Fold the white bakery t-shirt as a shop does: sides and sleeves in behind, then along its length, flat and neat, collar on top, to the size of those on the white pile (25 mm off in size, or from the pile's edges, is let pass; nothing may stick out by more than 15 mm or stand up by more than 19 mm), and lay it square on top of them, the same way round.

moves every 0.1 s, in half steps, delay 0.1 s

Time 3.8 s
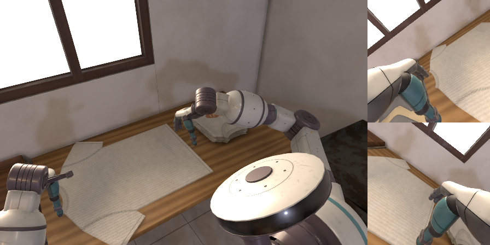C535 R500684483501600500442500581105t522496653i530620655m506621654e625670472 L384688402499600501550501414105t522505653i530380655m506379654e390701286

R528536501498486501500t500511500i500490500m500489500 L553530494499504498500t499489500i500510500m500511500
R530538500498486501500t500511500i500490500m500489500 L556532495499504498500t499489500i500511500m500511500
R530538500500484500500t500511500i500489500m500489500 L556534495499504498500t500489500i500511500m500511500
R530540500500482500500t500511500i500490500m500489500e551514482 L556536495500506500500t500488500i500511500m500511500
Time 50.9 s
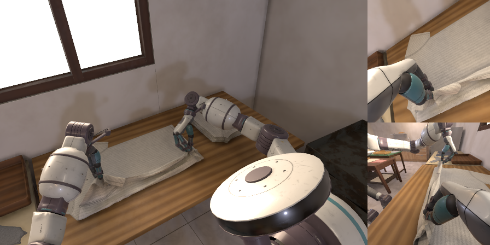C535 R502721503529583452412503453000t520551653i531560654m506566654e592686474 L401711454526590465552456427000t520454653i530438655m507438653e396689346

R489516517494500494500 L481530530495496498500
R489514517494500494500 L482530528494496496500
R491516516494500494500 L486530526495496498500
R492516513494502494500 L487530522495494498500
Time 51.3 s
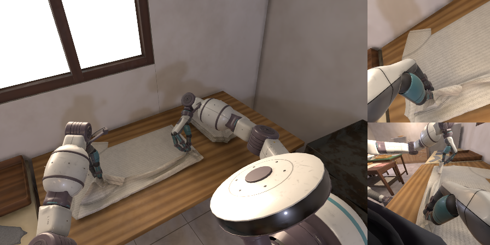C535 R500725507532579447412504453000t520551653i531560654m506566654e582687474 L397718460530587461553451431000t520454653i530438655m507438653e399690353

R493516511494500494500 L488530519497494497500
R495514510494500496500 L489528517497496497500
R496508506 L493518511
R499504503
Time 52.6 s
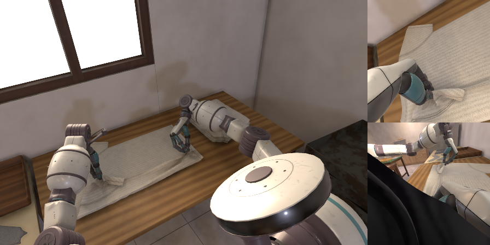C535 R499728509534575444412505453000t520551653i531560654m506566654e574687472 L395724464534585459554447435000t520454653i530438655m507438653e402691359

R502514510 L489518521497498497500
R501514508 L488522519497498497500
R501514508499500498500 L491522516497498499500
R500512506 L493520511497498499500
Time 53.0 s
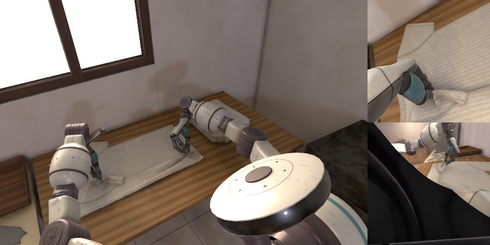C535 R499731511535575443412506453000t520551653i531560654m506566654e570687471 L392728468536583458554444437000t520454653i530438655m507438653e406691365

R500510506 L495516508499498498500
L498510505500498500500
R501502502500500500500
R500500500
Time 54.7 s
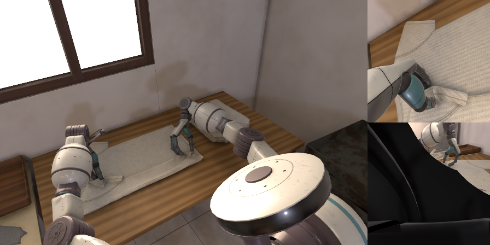C535 R499733512535574443412506454041t521527653i530589654m506588654e568687471 L391731470537583458555444438040t521472654i530412654m506412655e407691366

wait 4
R500498500502502499500 L499498503
R499498503504504501500 L497498503
R499498504504504501500 L498496505503500501500
R499496504506504500500 L496496506e499494496
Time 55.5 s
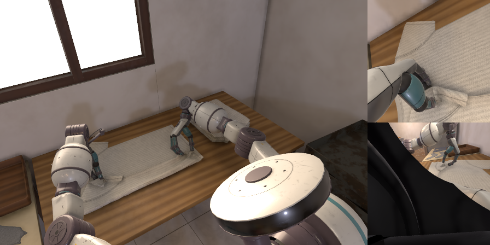C535 R499732512534575444411507456041t521527653i530589654m506588654e571687472 L391730471537583458555444438040t521472654i530412654m506412655e407691367

R499494504507504502500 L496496506503500503500e496490501
R499496504507504502500 L496496506
R499496504507504502500 L498496505503500503500
R500496506507504502500 L496496506
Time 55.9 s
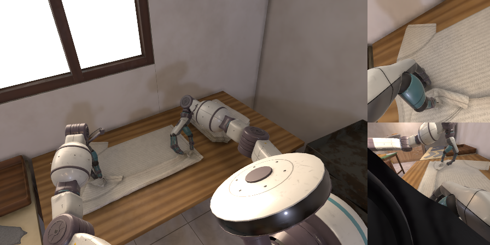C535 R498731514532579447409509458041t521527653i530589654m506588654e575687472 L390729472535584460556446437040t521472654i530412654m506412655e406689367

R499496504506504500500
R499498503504504501500 L498498505503500501500
hold
hold
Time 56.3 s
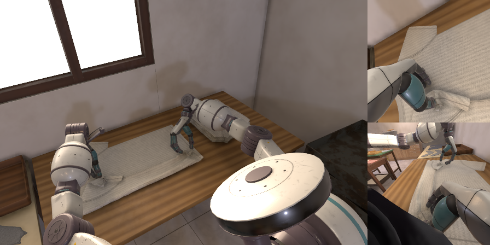C535 R498731514531580449408510461041t521527653i530589654m506588654e578687473 L389729473535585461556448436040t521472654i530412654m506412655e407689367

hold
R501498502504506499500t500498500i500502500m500503500 L501496497503500501500t500502500i500499500m500498500
R501492502506512500500t500494500i500506500m500506500e542492504 L503492497506500504500t500505500i500495500m500495500
R502488499509516501500t500491500i500509500m500509500 L504490494506502506500t500509500i500492500m500491500
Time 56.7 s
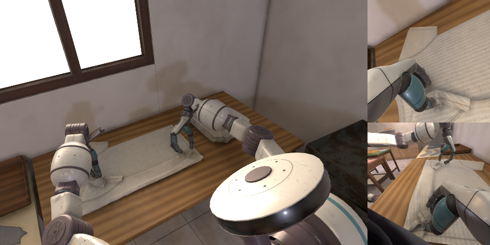C535 R498731515529582450407511465045t521526653i530591654m506591654e581686474 L389728473533587463557450435043t521474654i530410654m506410655e405690365

R504488499509518501500m500507500 L506490494506502506500t500509500i500492500m500492500
R504490501509520501500 L504492494508502505500t500506500
R503490501509522501500m500502500 L503494497508502505500
R502490499509522501500 L502492495509502507500
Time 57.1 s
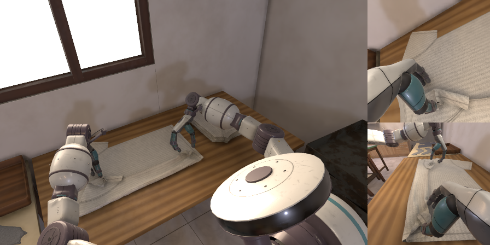C535 R498728515522585452403514480059t521519653i530598654m506598654e593685474 L390727472528590467558457431059t521482654i530403654m506402655e403691360

R504488499511524502500 L504490494511502507500
R504486499511526502500 L506490494511502507500
R504486499511526502500t500499500 L507490491512502509500
R504488499513528502500 L507490491512502509500
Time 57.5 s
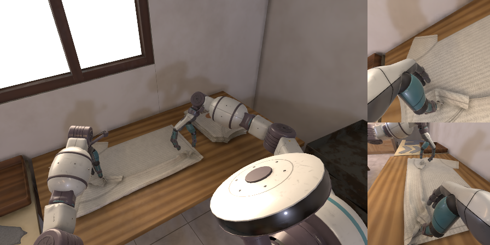C535 R499726515513589456401514499059t521518653i530598654m506598654e606685474 L391724470522594475560467427059t521482654i530402654m506402655e400693354

R504488499513530502500e566486493 L505492492512502509500
R503486497514530503500 L505492492513502508500
R505486496515530501500 L507492491513504508500
R507490495515532501500 L507494491512504510500
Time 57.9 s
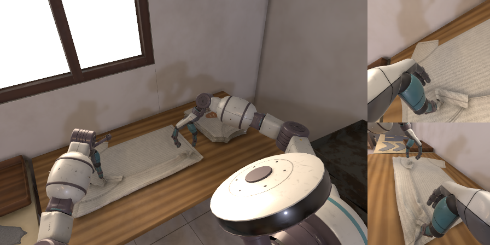C535 R499724515505593463403513520060t521518653i530598654m506598654e616683473 L392723469516597483560477424059t521482654i530402654m506402655e398694349

R504490494515532501500 L507494491514502510500
R504490494515532501500 L509494490514502510500e486504462
R504490492515532501500 L509494490514504510500
R505492492515532501500e539480490 L509496488514504510500
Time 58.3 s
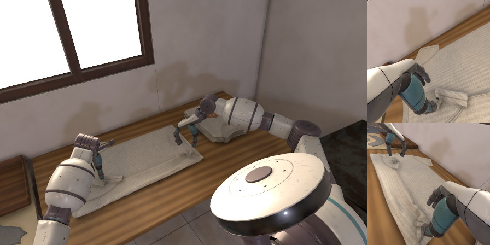C535 R500721514496597476412508547060t521518653i530598654m506598654e629679470 L394721467506600494559491420059t521482654i530402654m506402655e394696339

R505494492515532501500 L509498488514502510500
R503492490517532500500 L509498490514502510500
R503494490517532500500 L509500490513504508500
R503496490515530501500 L509502490513504508500
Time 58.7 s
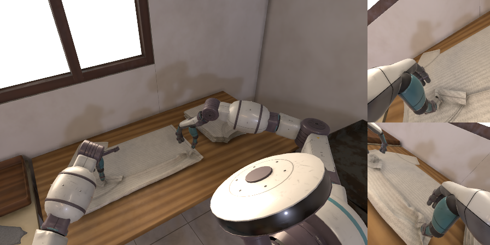C535 R500720512491599489427501568060t521518653i530598654m506598654e635676469 L396721466499600505558504418059t521482654i530402654m506402655e393698332

R503496490515530501500 L509500490514502510500
R505496490515530499500 L509502490512502510500
R505498490515528499500e496494501 L509502490512502509500
R502498489513528500500e492496503 L509504488512502509500
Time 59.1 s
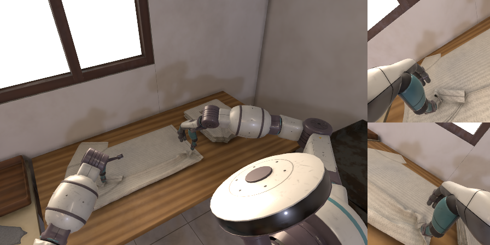C535 R501719511490599500441494581060t521518653i530598654m506598654e636676468 L397721464492599513556515418059t521482654i530402654m506402655e392700327

R502498489513526500500e489498504 L509504490512504509500
R503498490513526500500e487500505 L507504491511504507500
R503500490513524500500 L507504491511502507500
R500502489510522498500 L508502493511502507500
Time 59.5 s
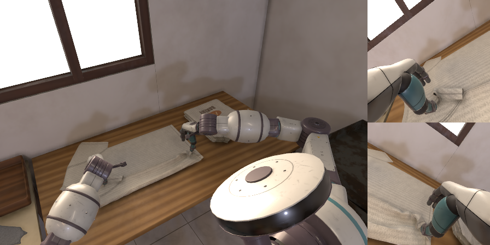C535 R502718509490599513461484591060t521518653i530598654m506598654e634676469 L399721462486596523552527419059t521482654i530402654m506402655e391703319

R501502491510522498500 L508506493509502507500
R501502491510520498500 L506506494508502505500
R502502493508518499500 L506504494508502505500
R501502491508516497500 L506504494506502506500
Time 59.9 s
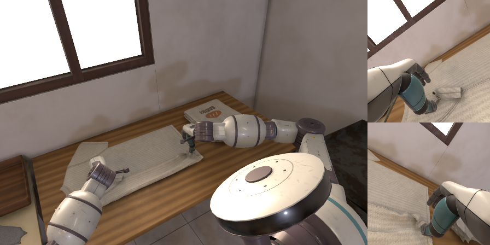C535 R502718508493598521473478594060t521518653i530598654m506598654e631677470 L400722461482594529550534420059t521482654i530402654m506402655e391704316

R502502493506514498500 L507504495506502504500
R501502497504508499500
hold
hold
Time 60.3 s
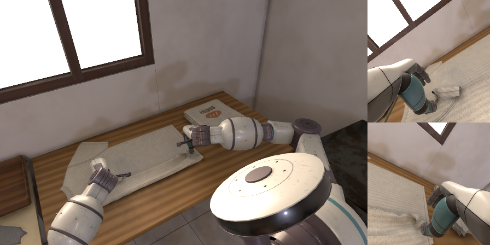C535 R503719507495597525481474595060t521518653i530598654m506598654e627678471 L401722460480593532548538421059t521482654i530402654m506402655e391706313

hold
R497506499502506499500e491498503 L500504500500498500500
R495510498504514501500e477500506 L501508502500496500500
R493516498506518500500 L501514504500496500500
R494520500506522500500 L501514504500494500500
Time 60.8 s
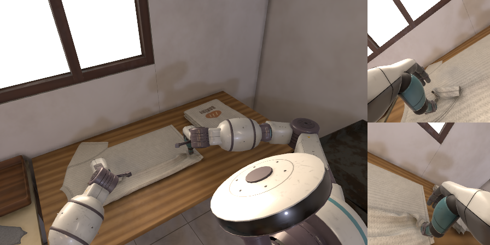C535 R502720507496596527487472595060t521518653i530598654m506598654e623678472 L401724461480593532550538422059t521482654i530402654m506402655e392707314

R494524500508524499500 L502514506500494500500
R494526500508526499500 L502514506501494502500e501502508
R492528501508524499500 L501514504501494502500e501500508
R492526503508522497500 L501512504500496500500e505508507
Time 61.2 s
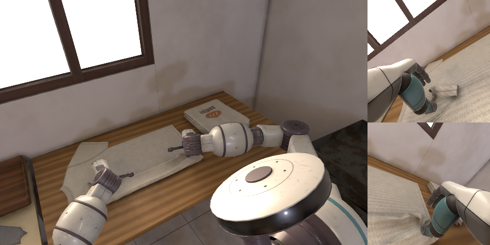C535 R501725507502595533505467594060t521518653i530598654m506598654e613682474 L402727462478592531553538424059t521482654i530402654m506402655e392708316

R495524504508520497500 L501512504500496500500e505510507
R495520504506516498500 L499510504500496500500
R500512511 L491506512
R503504520 L483500519
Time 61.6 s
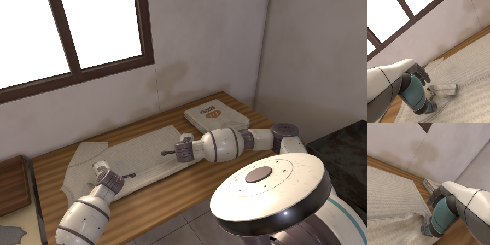C535 R500730508507593536516463591060t521518653i530598654m506598654e607685474 L402729463477592531555538426059t521482654i530402654m506402655e393710318

R506502523500502500500 L478498523
R506500523e504492501 L477500523
R506500523 L476500522
R506500523 L476500522
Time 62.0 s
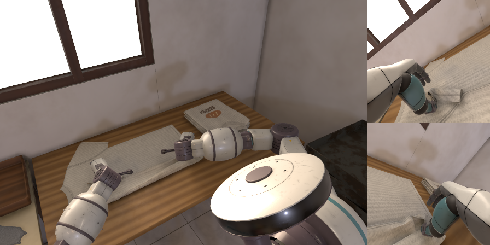C535 R501730513508593536517463591060t521517653i530598654m506598654e608684474 L397729467477593530555538426059t521482654i530402654m506402655e394709322

R506502521 L478500521
R506500521 L478500521
R506500521 L476500522
R506500521 L477500523e501494515
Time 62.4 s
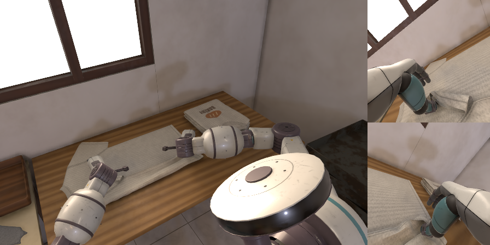C535 R503730518508593536517463591060t521517653i530598654m506598654e609684474 L392729472477593530555538426059t521482654i530402654m506402655e395710325

R506502521 L477500523e501494515
R506500521 L480498520e501496515
L488500513
R501500504
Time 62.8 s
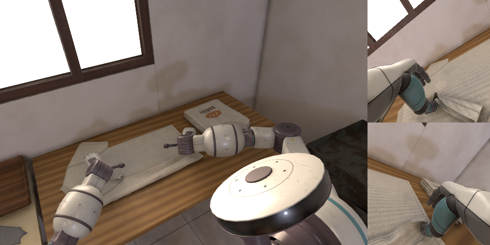C535 R504731522508593536517463591060t521517653i530598654m506598654e611684474 L387729477478593530555538426059t521482654i530402654m506402655e395708328

R500500500
hold
hold
hold
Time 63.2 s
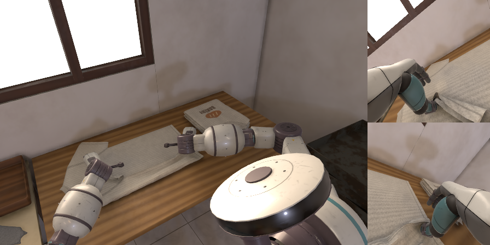C535 R504731523508593536517463591060t521517653i530598654m506598654e611684474 L387729477477592531555538426059t521482654i530402654m506402655e395709328

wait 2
R503500508 L492500507
R506500517 L483500517
R508500523 L480500520
R506500523e508492499 L480500520
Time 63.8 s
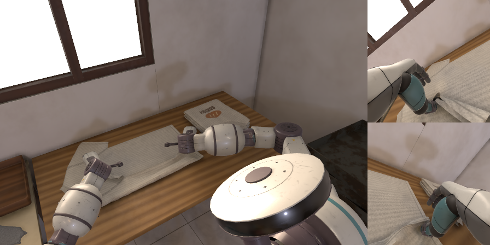C535 R505731524508593536517463591060t521517653i530598654m506598654e611684474 L385729479477592531555538426059t521482654i530402654m506402655e395708330

R508500521e508492499 L480500520
R507500519e508496499 L480500520
R507502519 L482502519
R506500521 L482500519
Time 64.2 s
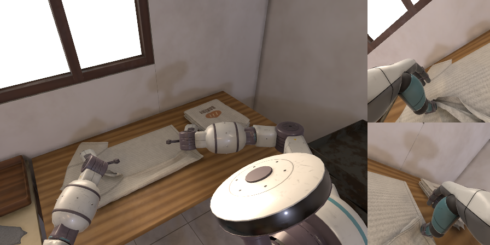C535 R506731529508593536517463591060t521517653i530598654m506598654e612683474 L380729483477593530555538426059t521482654i530402654m506402655e396708333

R506500521 L480500520
R508502521 L479500518
R508500521 L480500520
R507500519 L483500519
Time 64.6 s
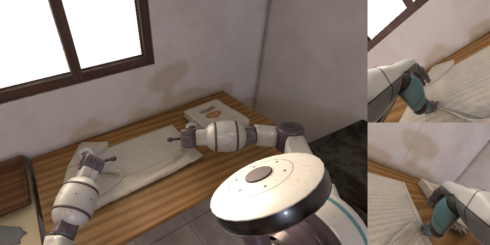C535 R508731534508593536517463591060t521517653i530598654m506598654e613683473 L376729487477593530555538426059t521482654i530402654m506402655e397707337

R504500511 L489500510
hold
hold
hold
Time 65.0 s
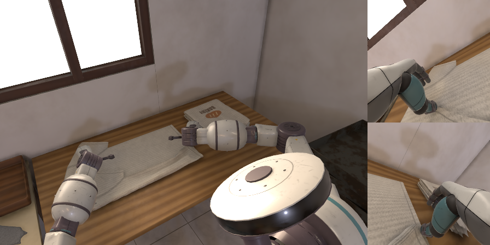C535 R508731536508593536517463591060t521517653i530598654m506598654e614683473 L373729490477592531555538426059t521482654i530402654m506402655e398707339

R497492503497506503500t500502500i500499500m500499500 L499494503497498497500t500496500i500501500m500502500
R494486506493512505500t500505500i500495500m500495500 L498488505494498494500t500493500i500505500m500506500
R489482506489516506500 L498482507491496493500t500493500e500474523
R486480507488520507500t500505500i500495500m500495500 L499482509488494491500t500495500i500505500m500506500
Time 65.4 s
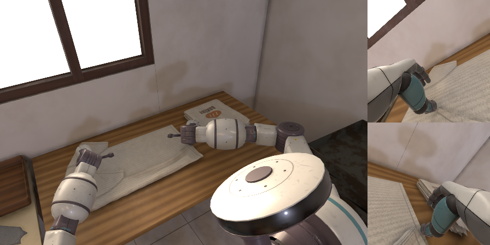C535 R508729537508594533524467591055t521520653i530595654m506596654e610683474 L373727490480594527557534425052t521478654i530405654m506406655e398704343

R481476511486524507500t500504500i500497500m500496500e451484507 L500480511488494490500t500496500i500505500m500505500
R476478515485524505500t500501500i500499500m500499500e441486507 L498480513488494490500
R470480517485526505500t501509499i500494499m500497499e431492504 L498482518488494490500t500497499i500501500m500501499
R466484517484528508500t500501500i500499500m500499500e426496501 L499484520485494488500t501491498i500505499m500503499
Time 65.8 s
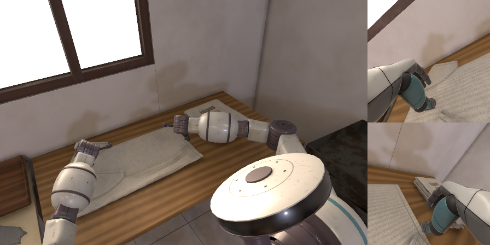C535 R503724539507598521541478589047t521524653i530591654m506592654e598681475 L373723493486597518563523426042t521473654i530411654m506411655e400699351

R460486519484526508500t500504500i500497500m500498500e425492499 L501486519485494488500t500499500i501500500m500501500
R459488521486524507500t500497501i500502501m500500501 L501490519488494490500t500497500i500503500m500502500
R458490519488524507500 L499492522488494491500t499504501i500499501m500499501
R459494517489522506500t500498500 L499492522488494491500m500499500
